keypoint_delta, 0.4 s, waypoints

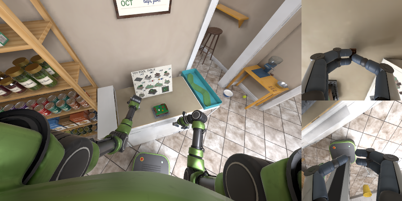R 243 828 270, 0 100 0, 99 0 -13, 15, tips 0 -17 129, 12 16 131, -12 16 131. L -139 907 511, 0 100 0, -28 0 96, 0, tips 0 9 129, 12 -8 131, -12 -8 130. Base. Camera 946, 0 84 54, 100 0 0

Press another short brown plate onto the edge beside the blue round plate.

R500500500496500500505500499t500500500i500500500m500500500 L632451486500500505501501506t500490493i500507496m500505497 B500500500
